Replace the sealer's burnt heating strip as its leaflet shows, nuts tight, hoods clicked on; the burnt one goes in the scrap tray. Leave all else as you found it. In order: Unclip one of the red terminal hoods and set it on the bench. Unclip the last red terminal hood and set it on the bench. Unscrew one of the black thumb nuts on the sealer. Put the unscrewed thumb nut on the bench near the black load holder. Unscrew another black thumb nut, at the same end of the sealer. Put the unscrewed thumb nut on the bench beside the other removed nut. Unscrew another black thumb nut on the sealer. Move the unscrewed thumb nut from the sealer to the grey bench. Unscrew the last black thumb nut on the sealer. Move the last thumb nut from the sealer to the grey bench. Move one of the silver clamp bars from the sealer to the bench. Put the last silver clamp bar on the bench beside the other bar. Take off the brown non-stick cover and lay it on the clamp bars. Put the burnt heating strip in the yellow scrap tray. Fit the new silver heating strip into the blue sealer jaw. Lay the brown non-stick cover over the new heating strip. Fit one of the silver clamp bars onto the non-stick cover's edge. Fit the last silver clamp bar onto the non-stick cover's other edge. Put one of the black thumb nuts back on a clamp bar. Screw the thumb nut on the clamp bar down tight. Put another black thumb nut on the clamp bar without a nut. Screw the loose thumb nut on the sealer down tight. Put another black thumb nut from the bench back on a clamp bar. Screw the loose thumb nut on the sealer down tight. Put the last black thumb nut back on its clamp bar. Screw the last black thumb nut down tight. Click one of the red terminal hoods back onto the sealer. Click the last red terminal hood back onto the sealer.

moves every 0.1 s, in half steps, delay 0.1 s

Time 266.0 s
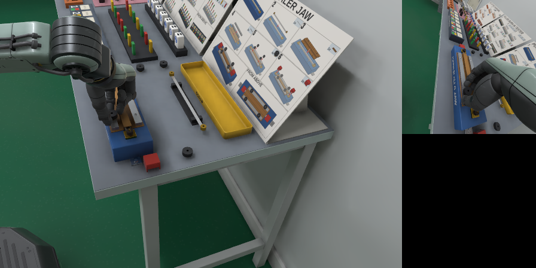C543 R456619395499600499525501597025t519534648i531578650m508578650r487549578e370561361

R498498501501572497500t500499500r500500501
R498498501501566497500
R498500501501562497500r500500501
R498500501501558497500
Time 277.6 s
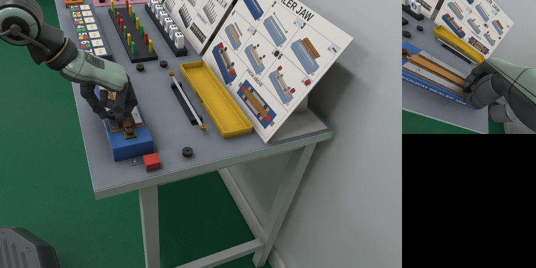C543 R455619395501600499596500529013t520541648i530573649m508573650r487551568e344563359

R502500499501452502500t500516495i499491498m500492497
R499500498501448502500t500515495m500493497
R499500498501446502500t500514496i498493498
R502500499500442500500t499512497i498494498m500494498
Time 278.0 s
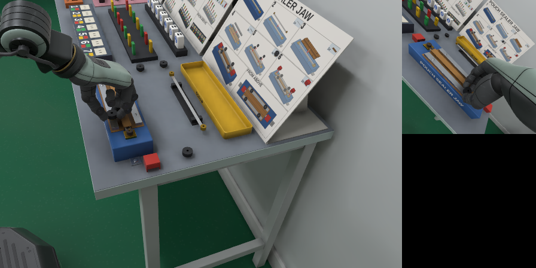C543 R455619395500600500578500563014t519540648i531573650m508574650r487551568e349564360

R502500499500436500500t499510497i499495498m500495498
R501500497501432502500t499509497i499496498m500496498
R502500499499426503500t500508498m500497499
R502500499498422501500i499496499
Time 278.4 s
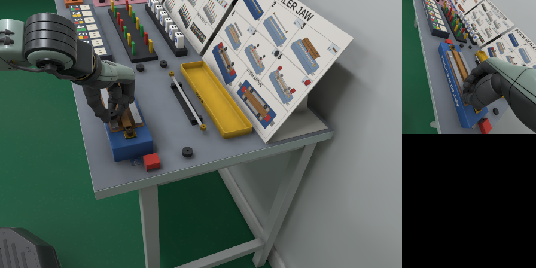C543 R455619395501600500537500593015t519540648i531573649m508574650r487551568e361563361

R502500499501418502500t501512497i499494499m499494498
R503500501499414503500t501515495i499492498m499492497
R503500501498412501500
R503500501498414501500t501513496m500493498
